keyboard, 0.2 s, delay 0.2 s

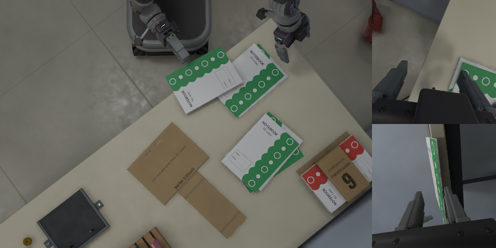R -3 1350 365, 61 1 -79, -1 100 0, 38. L 337 1290 383, 34 90 -27, -63 1 -77, 94. Base. Camera 1362, 0 99 11, 100 0 0

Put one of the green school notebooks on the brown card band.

R> d13 f2 s4 e4
